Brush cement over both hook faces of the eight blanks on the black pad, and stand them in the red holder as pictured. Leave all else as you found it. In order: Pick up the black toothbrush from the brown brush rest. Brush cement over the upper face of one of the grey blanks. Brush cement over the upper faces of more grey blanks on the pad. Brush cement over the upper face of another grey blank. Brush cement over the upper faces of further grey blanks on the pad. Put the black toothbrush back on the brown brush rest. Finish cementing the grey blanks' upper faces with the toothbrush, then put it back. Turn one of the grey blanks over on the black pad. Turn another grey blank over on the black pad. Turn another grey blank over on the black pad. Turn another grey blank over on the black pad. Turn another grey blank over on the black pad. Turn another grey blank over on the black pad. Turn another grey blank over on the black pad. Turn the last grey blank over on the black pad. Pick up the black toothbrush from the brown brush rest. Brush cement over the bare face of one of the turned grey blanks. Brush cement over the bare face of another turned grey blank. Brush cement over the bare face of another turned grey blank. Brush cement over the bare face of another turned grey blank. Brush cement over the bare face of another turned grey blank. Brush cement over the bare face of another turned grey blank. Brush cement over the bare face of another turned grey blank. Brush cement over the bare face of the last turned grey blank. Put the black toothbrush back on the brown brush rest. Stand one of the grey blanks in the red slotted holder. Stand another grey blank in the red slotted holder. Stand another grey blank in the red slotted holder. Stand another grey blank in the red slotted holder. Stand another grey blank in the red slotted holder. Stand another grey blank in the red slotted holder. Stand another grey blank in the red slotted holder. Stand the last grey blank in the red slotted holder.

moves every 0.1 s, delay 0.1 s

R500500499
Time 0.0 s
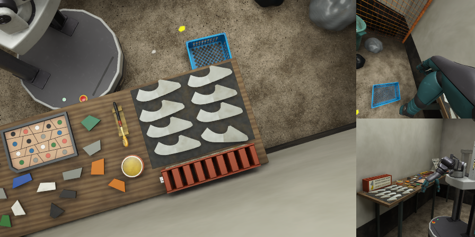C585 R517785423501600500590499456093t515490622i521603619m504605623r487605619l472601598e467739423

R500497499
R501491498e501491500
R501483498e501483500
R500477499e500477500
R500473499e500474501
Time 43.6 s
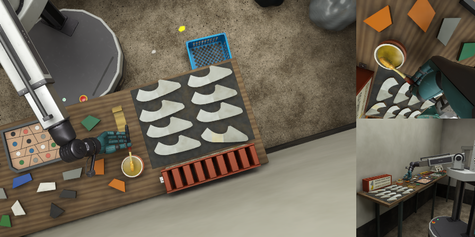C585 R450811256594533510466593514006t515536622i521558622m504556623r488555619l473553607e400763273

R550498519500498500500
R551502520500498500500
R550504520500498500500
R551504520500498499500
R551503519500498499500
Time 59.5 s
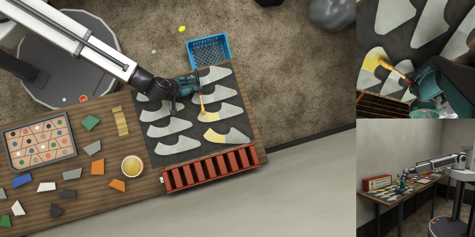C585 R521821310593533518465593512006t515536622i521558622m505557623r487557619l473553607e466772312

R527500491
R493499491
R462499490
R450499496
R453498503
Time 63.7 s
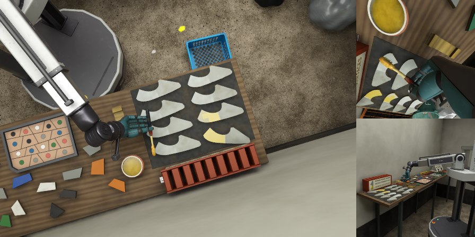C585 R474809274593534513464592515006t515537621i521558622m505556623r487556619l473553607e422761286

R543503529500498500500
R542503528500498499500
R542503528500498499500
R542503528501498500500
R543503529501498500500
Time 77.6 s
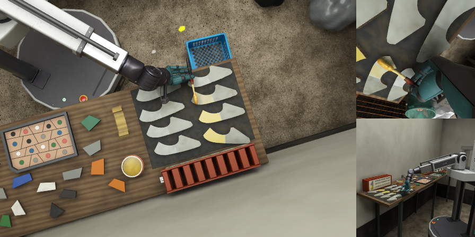C585 R507821325593533519464593513006t514535622i521556621m504555623r487555620l473553607e449771326

R532501512
R546501492
R545500484
R531500486
R497500488
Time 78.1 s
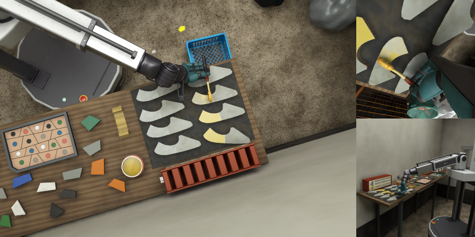C585 R527821324592533519464592513006t514535622i521556621m504555623r487555620l473553607e468772324

R463500489t502518493m501495498
R447499496
R452499505
R479500519
R509501526
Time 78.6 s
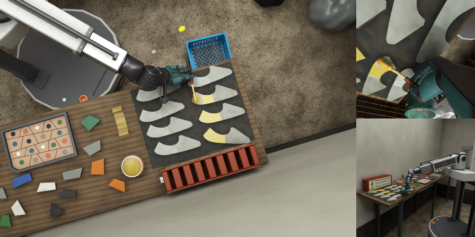C585 R507821323593533519464593513006t514536622i521557622m504556623r487555620l473553607e450771324

R533501511
R546500491
R545500483
R531501485
R496500487
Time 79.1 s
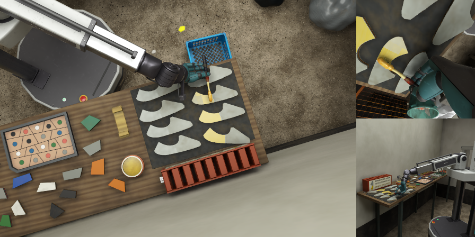C585 R527821324592533519464592513006t514536622i521557622m504556623r487555620l473553607e468772324

R463500489
R447499496
R451500506
R479500519
R509500526
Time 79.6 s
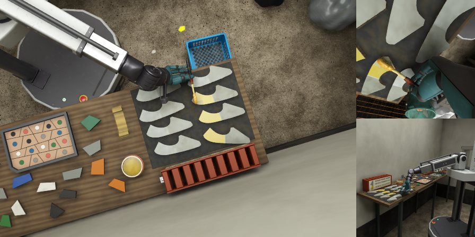C585 R507821325593533519465593513006t514536622i521557622m504556623r487555620l473553607e449771326

R533501511t503517493
R545501491
R542500486
R526500490
R493500491
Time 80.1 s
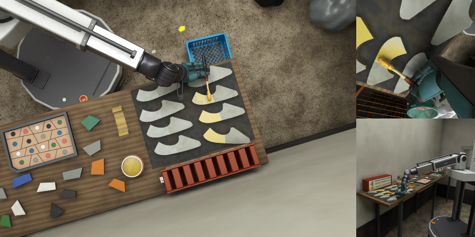C585 R525821325592533519464592513006t515536622i521557622m505556623r487555620l473553607e464772326

R462500490
R450500495
R454498501
R466487502
R476477496
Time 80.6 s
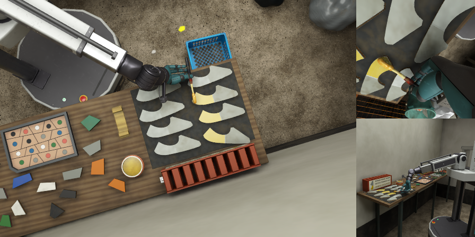C585 R505820323592533519464593513006t515536622i521557622m505556623r488555619l473553607e449771324

R476480482500501500500
R472488470
R470493463500501500500
R471496461500502500500
R470497460
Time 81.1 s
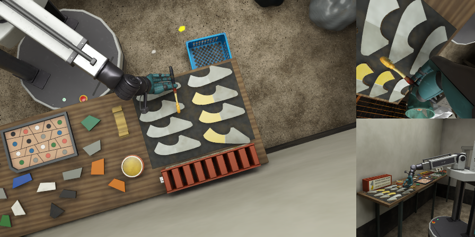C585 R490812310593533517465593513006t516536622i521558622m505555623r488554619l473553607e435763317

R470496460500502500500
R470496459
R470497460
R470497461500502500500
R470497461
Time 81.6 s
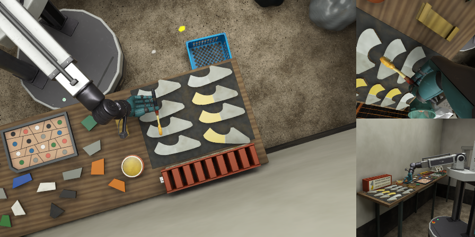C585 R471810286593533515465593514006t516536622i521558622m505555623r488554619l473553607e418762297

R470497460500502501500
R470497460500502501500
R470496461500502500500
R471497461
R475504464499502500500
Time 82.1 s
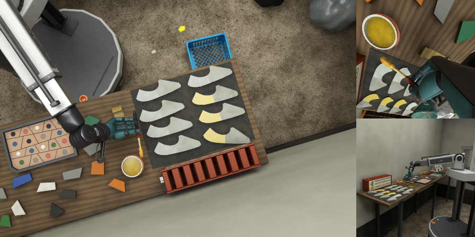C585 R454808265594533512466593516006t516536622i521558622m505555623r488554619l473553607e404760279

R481511470
R490516481
R497517490
R500511496
Rt500517493r500499500
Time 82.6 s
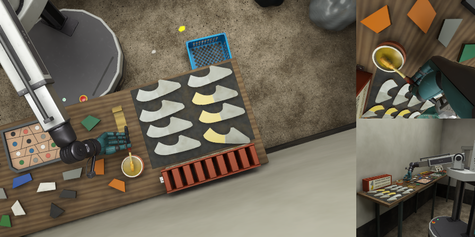C585 R449814255594533511466593515006t516536622i521558622m505555623r488554619l473553607e400765271

R501501500
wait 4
R501500500
Rr500497499
R501500500
hold
hold
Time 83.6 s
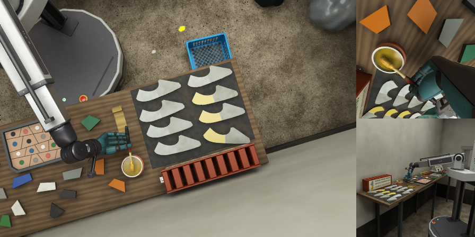C585 R449815255594533511466593515006t515536622i521558622m505555623r487554619l473553607e400766271

R501489503
R503479508501500500500
R513482521
R525490535500499500500
R531497543
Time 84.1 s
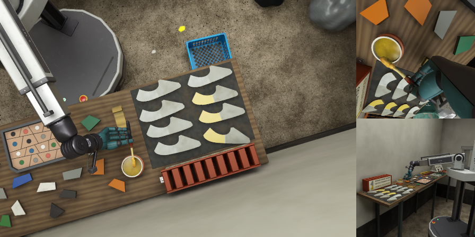C585 R454808264594533511465592516006t515536622i521558622m505555623r487554619l473553607e404760279

R531501544500498500500
R531502544
R532502545501498500500
R532502544501498500500
R531503544500498500500
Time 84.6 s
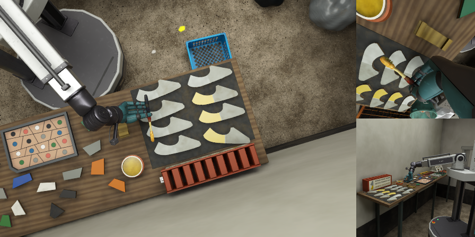C585 R470808287593533514465592515006t515536622i521558622m505555623r487554619l473553607e415760296

R531503544500498500500
R531502543500498500500
R531502543
R531503544501498500500
R531503544
